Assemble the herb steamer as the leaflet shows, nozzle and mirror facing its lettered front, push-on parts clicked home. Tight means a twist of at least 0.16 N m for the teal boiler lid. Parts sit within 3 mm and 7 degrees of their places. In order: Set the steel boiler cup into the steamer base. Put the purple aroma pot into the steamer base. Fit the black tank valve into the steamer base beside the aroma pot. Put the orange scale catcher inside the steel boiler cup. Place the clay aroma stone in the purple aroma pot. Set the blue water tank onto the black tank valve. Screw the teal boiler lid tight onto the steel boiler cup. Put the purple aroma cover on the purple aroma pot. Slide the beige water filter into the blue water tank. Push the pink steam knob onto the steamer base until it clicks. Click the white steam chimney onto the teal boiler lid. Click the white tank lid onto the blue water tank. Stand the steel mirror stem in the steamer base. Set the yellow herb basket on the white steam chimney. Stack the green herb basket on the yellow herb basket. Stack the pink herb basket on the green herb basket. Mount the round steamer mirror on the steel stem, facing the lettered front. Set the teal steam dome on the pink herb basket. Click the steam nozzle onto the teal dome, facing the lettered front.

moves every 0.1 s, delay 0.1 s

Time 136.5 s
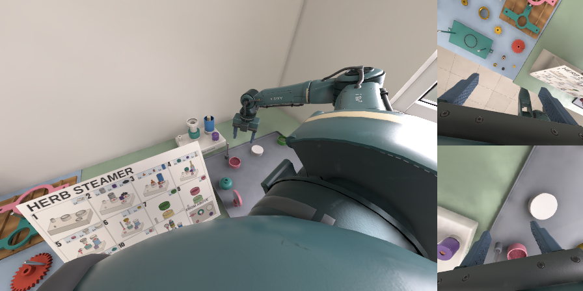C546 R533629378500600500593500464073e583542335 L363541239500600500572500569110e395495172 E457546

R538519492
R531515493
R522510495
R511505498
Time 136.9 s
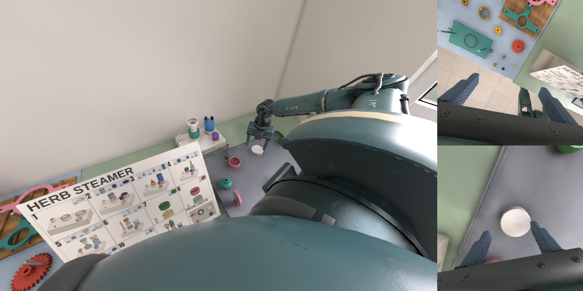C546 R549637375500600500593500464073e592543327 L363541239500600500572500569110e395495172 E457546

hold
hold
R500509500
R501519500
